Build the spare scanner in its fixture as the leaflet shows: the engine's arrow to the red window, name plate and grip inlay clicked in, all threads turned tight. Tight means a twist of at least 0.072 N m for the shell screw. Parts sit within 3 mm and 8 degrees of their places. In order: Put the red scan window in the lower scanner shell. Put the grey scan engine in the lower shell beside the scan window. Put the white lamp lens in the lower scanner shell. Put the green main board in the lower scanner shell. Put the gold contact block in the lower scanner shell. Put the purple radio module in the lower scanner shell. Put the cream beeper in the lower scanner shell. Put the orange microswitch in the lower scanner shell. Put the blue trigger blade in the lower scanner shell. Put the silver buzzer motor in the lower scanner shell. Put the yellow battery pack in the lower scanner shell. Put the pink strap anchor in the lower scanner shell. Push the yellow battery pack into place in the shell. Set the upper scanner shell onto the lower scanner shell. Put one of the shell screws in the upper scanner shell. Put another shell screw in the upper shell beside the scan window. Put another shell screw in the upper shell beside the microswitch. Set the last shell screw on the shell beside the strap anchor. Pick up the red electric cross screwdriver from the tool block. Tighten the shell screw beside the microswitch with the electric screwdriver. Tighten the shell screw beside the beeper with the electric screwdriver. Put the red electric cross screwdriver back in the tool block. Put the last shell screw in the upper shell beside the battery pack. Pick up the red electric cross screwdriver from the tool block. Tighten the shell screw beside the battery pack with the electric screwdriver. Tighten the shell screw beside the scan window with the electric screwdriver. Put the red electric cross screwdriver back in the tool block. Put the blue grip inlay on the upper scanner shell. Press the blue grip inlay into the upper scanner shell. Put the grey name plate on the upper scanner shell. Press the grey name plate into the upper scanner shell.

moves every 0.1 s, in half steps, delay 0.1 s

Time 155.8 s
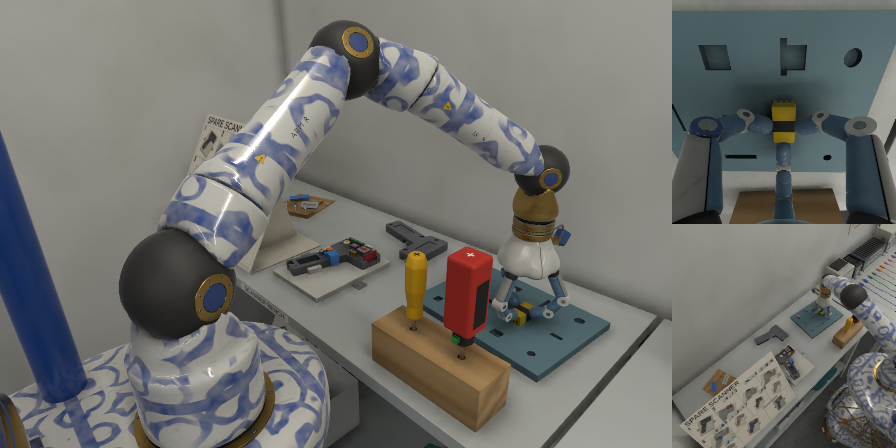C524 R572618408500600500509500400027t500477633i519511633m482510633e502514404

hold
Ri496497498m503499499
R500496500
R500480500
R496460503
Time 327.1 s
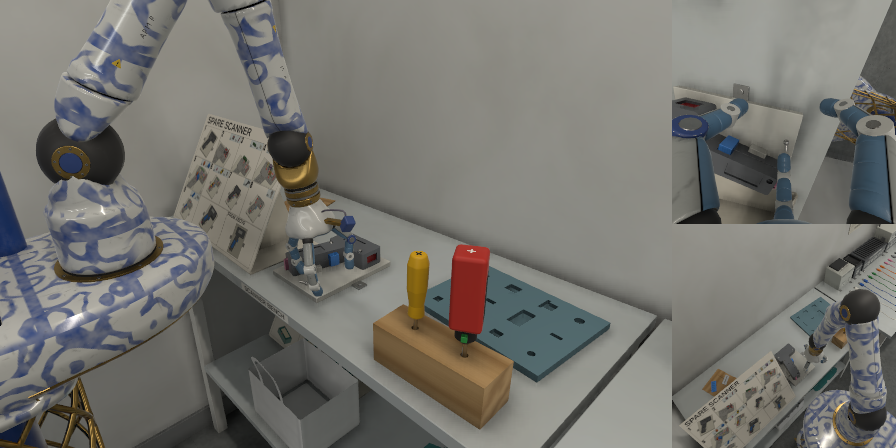C524 R488612436515599500408514464090t500447647i546527647m454526646e455474423

R500518500
R504514497
R508508493
R512502490
R515500487
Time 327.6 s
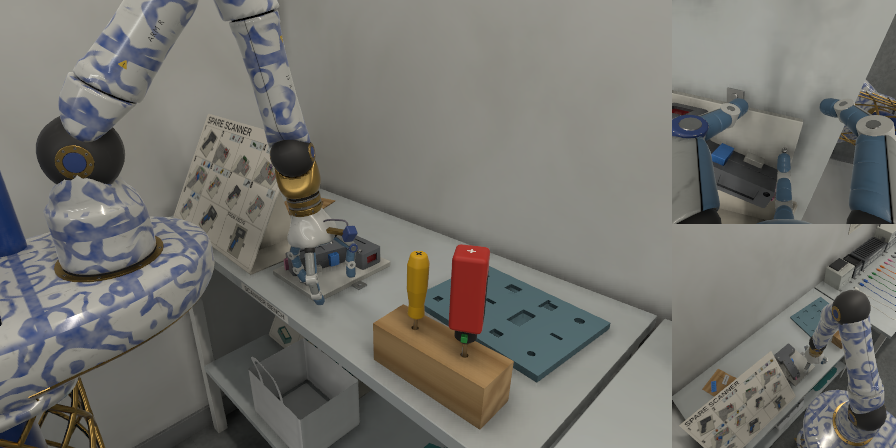C524 R489615435515599500408514464090t500447647i546527647m454526646e457476425

R518498487
R517498488
R515498487
R508490493
R500482500
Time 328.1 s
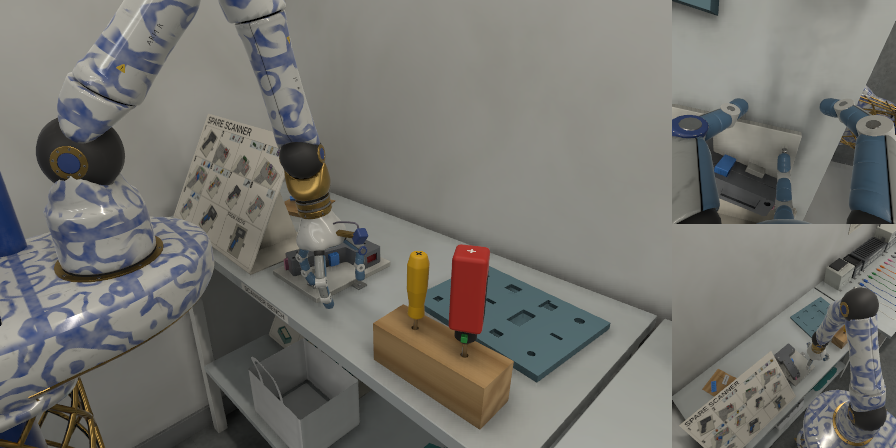C524 R493615432515599499408514463090t500447647i546527647m454526646e459476420

hold
hold
hold
R500498500
Rt500503500i498499500m503498500
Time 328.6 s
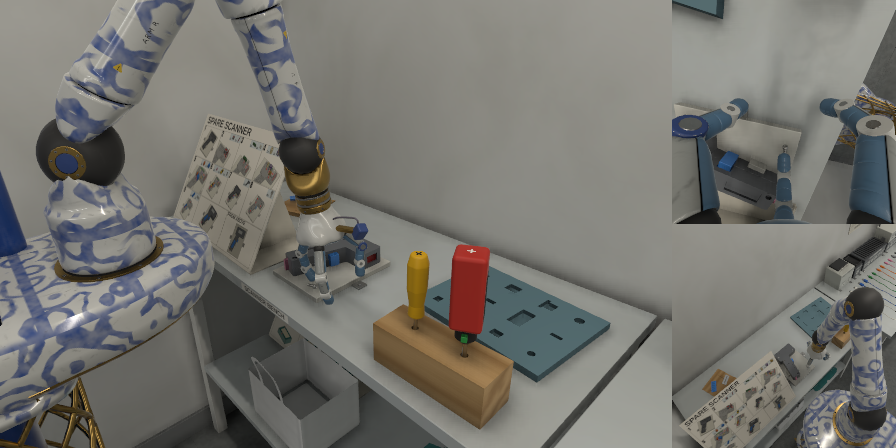C524 R493613432515599499408514463090t500447647i546527647m454526646e458475417

R499498502502502501500t500508500i493496500m508496500
R498498504502506501500t500512497i490494497m511494496
R496498503502512501500t500512494i490494494m511494493
R496496504501518503500t500511490i490494490m510494489
R493494505501524503500t500512489i489494489m510494490
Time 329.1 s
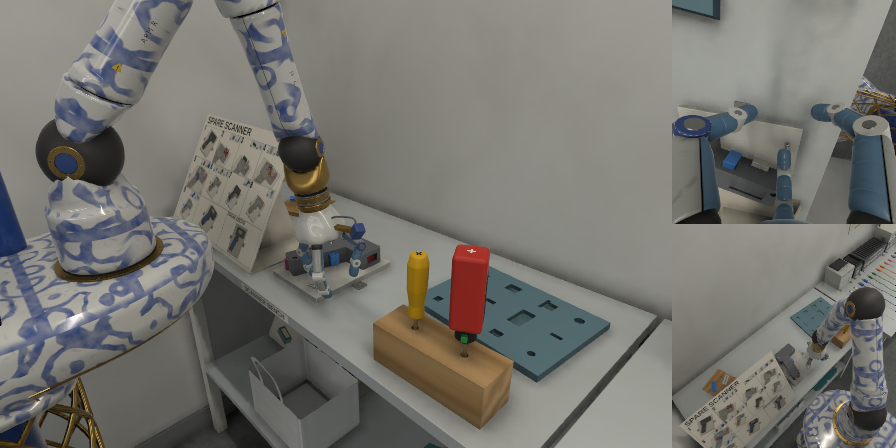C524 R492612433515599500406514470064t500460642i535520643m466520641e458475417

R492494507503530504500t500511492i490494492m510494493
R491496509504532506500i490495496m509495497
R491496509502532505500i492495498m508495498
R489498508502532505500t500502499m505497499
R489502508502532505500t500503500i495497500m505497500
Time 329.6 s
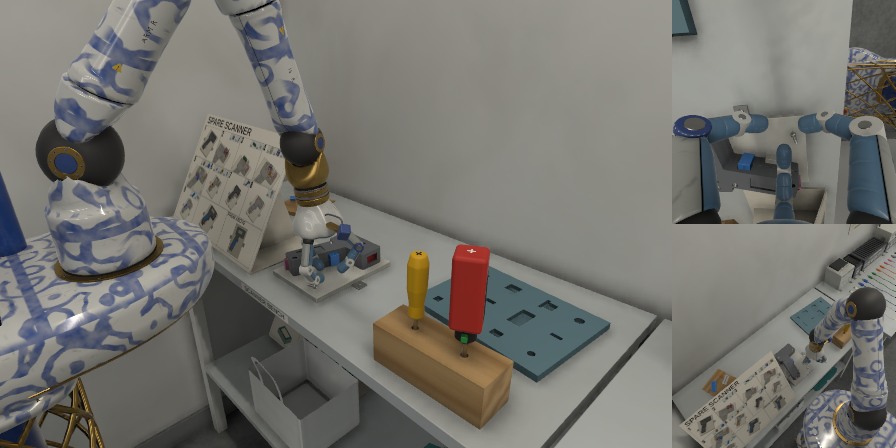C524 R490611435511599498401511498034t500473633i521512633m480512633e457474417

R492504507503530504500t500505500i496498500m504498500
R491506509503532504500t500506500
R489508508504532506500
R490510506504532506500t500504500
R492510507503532504500t500501499i495497498m504497498
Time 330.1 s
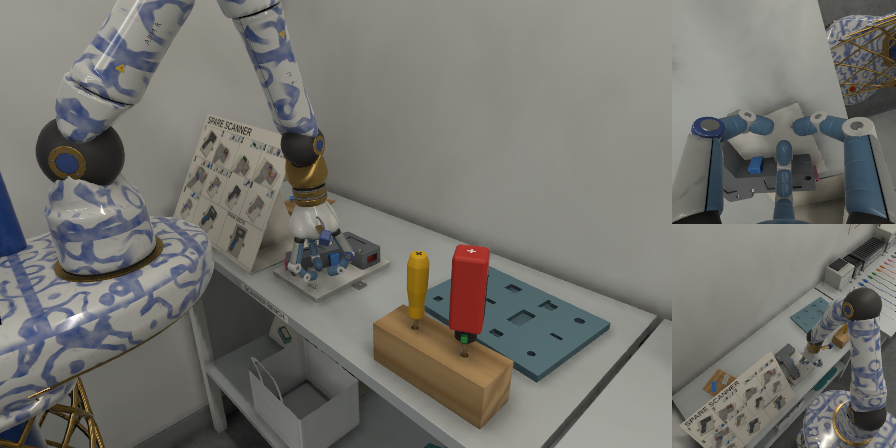C524 R487613437505600498404506528023t500479633i517510633m484509633e458475419

R491510509503532504500t500501500i499500500m500499500
R489512508502530505500t500502499i497498499m503498499
R492514507502530505500t500501501i502501501m498501501
R492510507503526504500
R493508505503520504500
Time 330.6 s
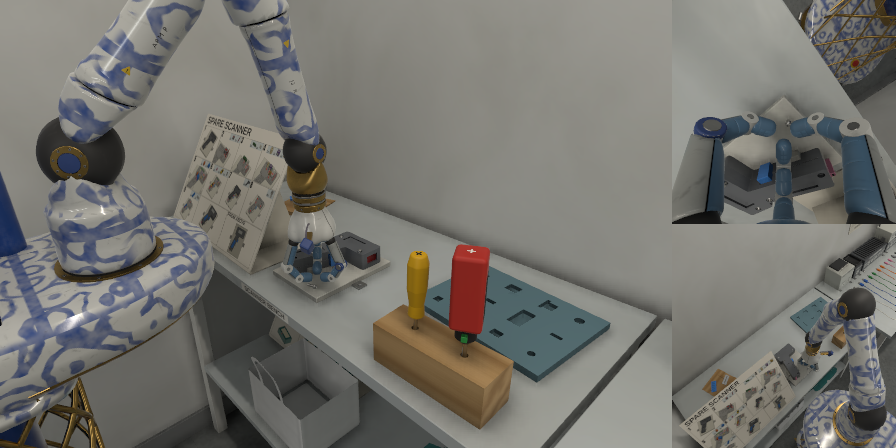C524 R484616439501600499418501557019t500481633i515509632m485508632e460478422

R496506503501514503500
R499504502500508500500
R499502502500504500500
hold
hold
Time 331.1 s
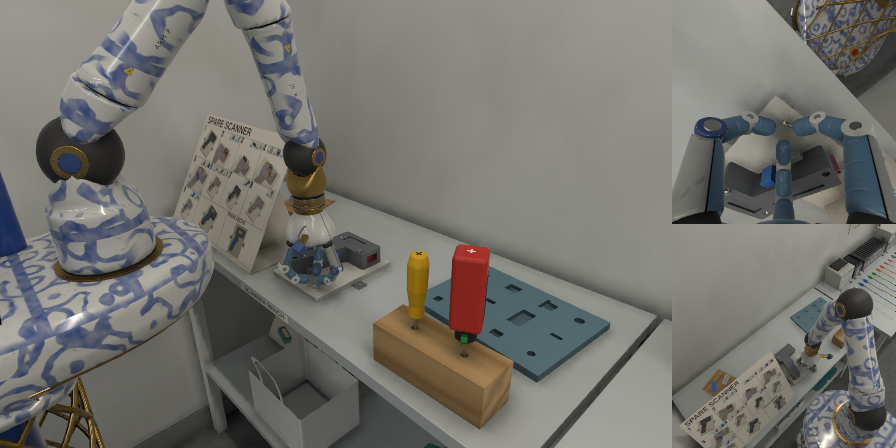C524 R484617440500600500422500563021t500481633i516509633m484509633e461478422

hold
hold
R498508499500494500500
R496518500500490500500
R497522501500492500500
R497520501
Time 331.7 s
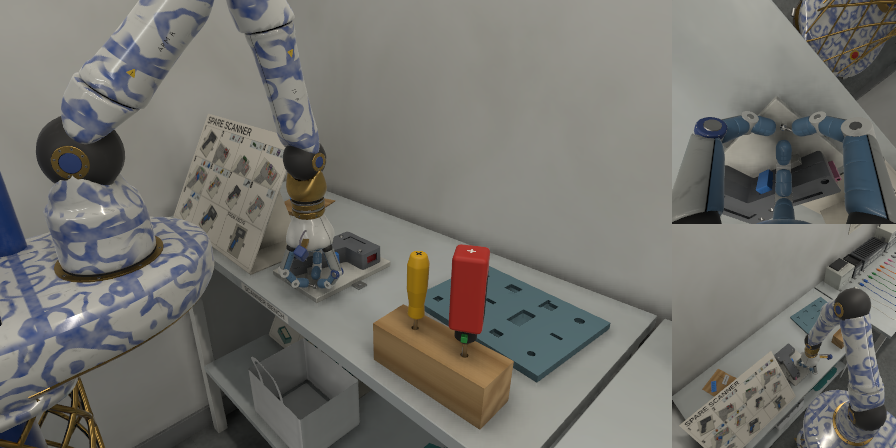C524 R483621440500600500419500559021t500481633i516509633m484509633e463481424

R500512500
hold
R500500500
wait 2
Rt500506500i496497500m504498500
hold
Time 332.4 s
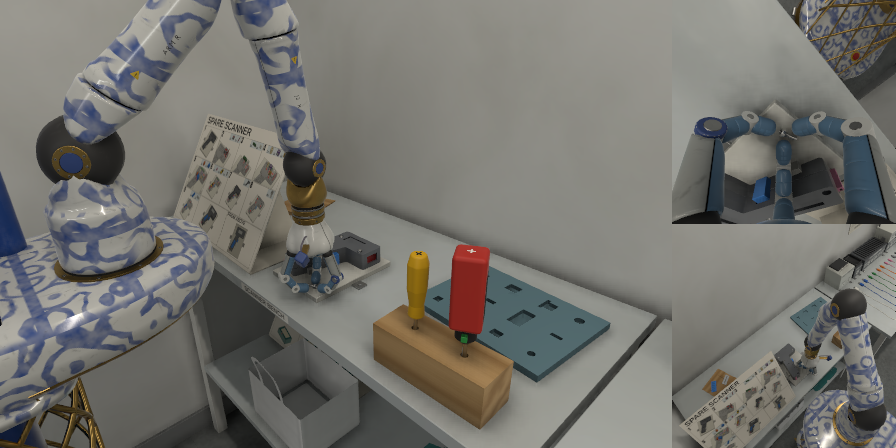C524 R483622440500600500419500559021t500482633i516509633m484509633e464482425

Ri495497500m505498500
Rt500505500i495497500m505498500
Rt500505500i495498500m504498500
Rt500505500i495497500m504497500
Rt500505500i495497500m504497500
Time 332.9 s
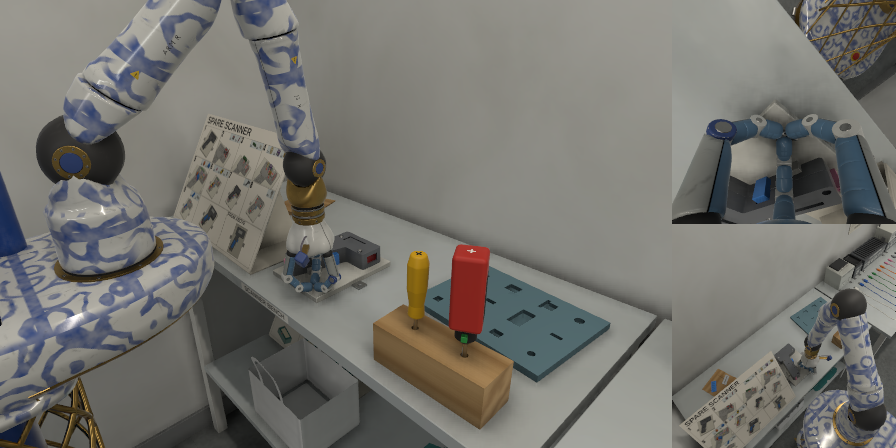C524 R483622440500600500419500559005t500490633i509505633m490506633e464482425

Rt500501498i498499498m502498498
Rt500503496i496497495m505497495
hold
R500496500i496498497m504498497
R500488500t500503498m503498498
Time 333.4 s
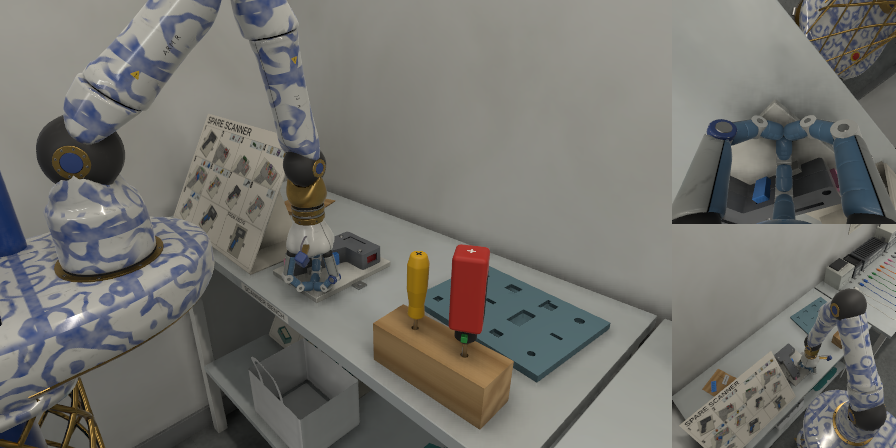C524 R483622440500600500419500559002t500491632i508504632m492505632e464482425

R500482500
R501482498
R500482500
R498482499
R500486500
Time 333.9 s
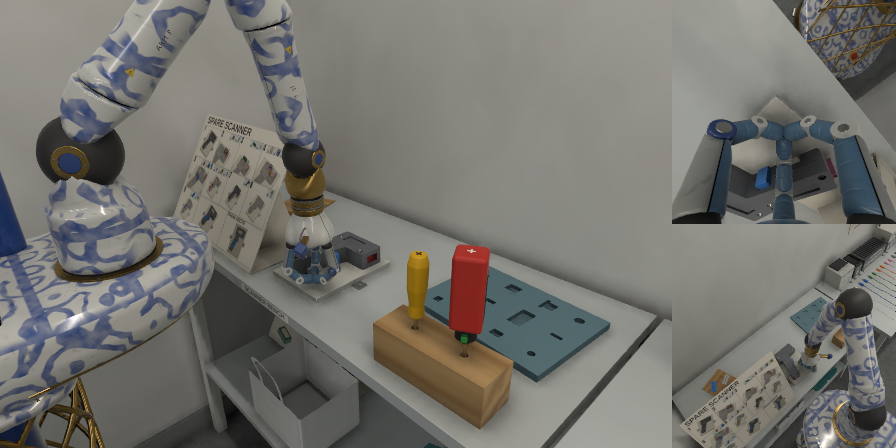C524 R483618440500600500419500559002t500491632i508504632m492505632e462479422

R500492500
hold
R500500500
Ri498498498
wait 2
R500480500
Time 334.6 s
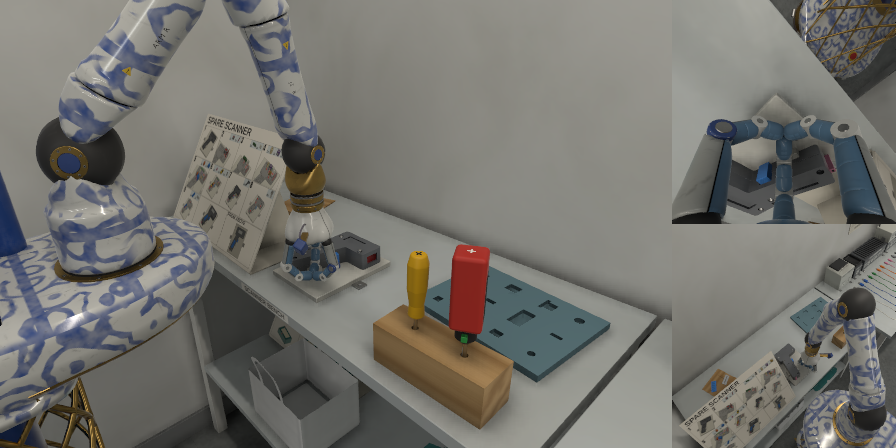C524 R483616440500600500419500559002t500491632i508504632m492505632e460478421

R505460503
R527458518500506500500
R550468534502512501500e499500502
R565484544502514501500e518514513
R569496546500514500500e529526519
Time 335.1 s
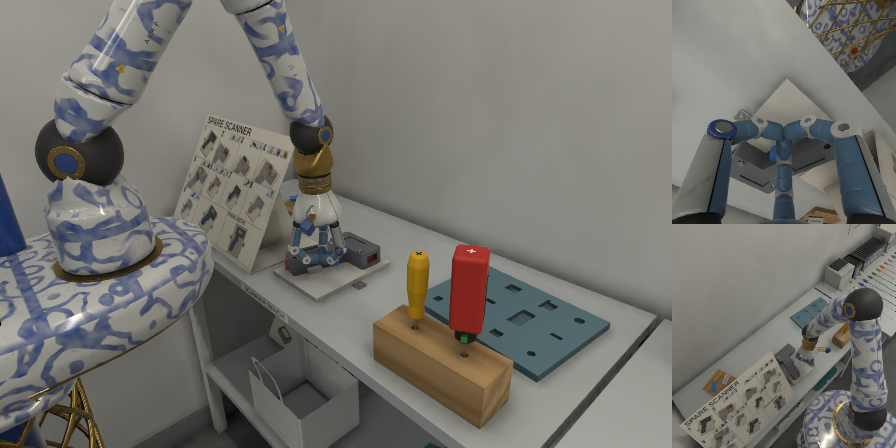C524 R489608443500600500422500562002t500491632i508504632m492505632e457475419

R571502546500514500500
R570502548500516500500
R570500548501516498500
R564502543501514498500
R544510529501510498500
